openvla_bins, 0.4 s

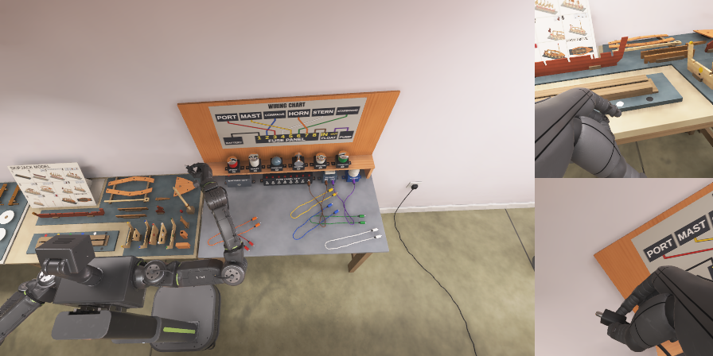R -307 -36 1138, -86 -14 48, 38 -82 43, 2, tips 13 29 104, 13 50 105, 5 38 53, -9 36 47, -18 35 43. L -1015 491 1480, 61 29 73, 19 85 -50, 60, tips 13 11 103, 13 -88 104, 5 -37 63, -8 -34 55, -18 -32 50. Base. Camera 1538, -6 -50 -87

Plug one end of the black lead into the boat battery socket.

125 103 74 134 122 147 0 128 128 128 128 128 128 128 128 128 128 128 128 128 128 128 128 128 128 128 128 128 191 128 128 128 128 128 128 128 128 128 128 128 128 128 128 128 128 128 128
